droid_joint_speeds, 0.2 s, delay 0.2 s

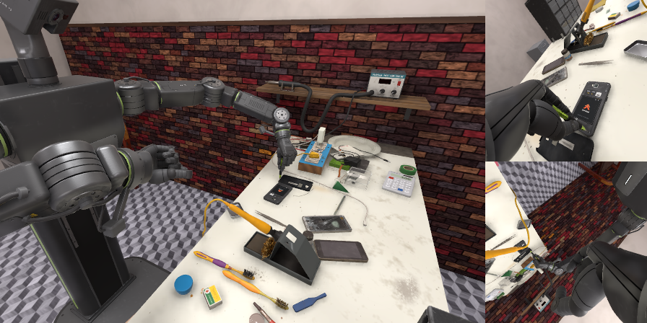R joints 82 49 -75 112 130 -42 -139, 485 -5 317, 60 76 -24, -79 54 -29, 16, tips 14 20 91, 14 59 92, 5 37 62, -8 34 56, -18 33 50. L joints 83 69 -105 57 144 -59 -74, 521 484 79, -4 -13 -99, -73 68 -6, 0, tips 15 -29 104, 14 -46 106, 5 -38 53, -8 -34 48, -17 -32 45. Torso joints 657. Camera 762 -319 558, -40 78 -48, 89 46 0

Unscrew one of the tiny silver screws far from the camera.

[0.00, 0.00, 0.00, 0.00, 0.00, 0.00, 0.00, 0.81, 0.000, 0.000, 0.000, 0.000, 0.000, 0.000, 0.000, 0.000, 0.000, 0.000, 0.000, 0.000, 0.000, 0.000, 0.000, 0.28, 0.48, -0.27, 1.01, -0.86, 1.22, 1.82, 1.00, 0.000, 0.000, 0.000, 0.000, 0.000, 0.000, 0.000, 0.000, 0.000, 0.000, 0.000, 0.000, 0.000, 0.000, 0.000, 0.000]
